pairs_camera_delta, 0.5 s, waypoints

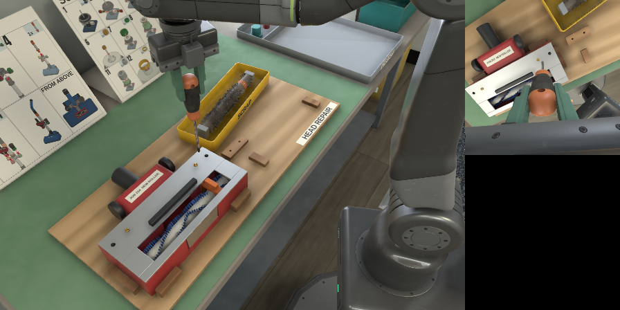R -80 -124 723, 3 68 74, 86 -39 32, 31. Base. Camera 1600, -3 -67 -74

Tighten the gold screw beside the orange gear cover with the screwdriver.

position x=-13 y=+7 z=-9 rotation rx=-1.0 ry=-22.2 rz=-23.9 grip=-9 | base forward=+0 left=+0 turn_left=+0.0
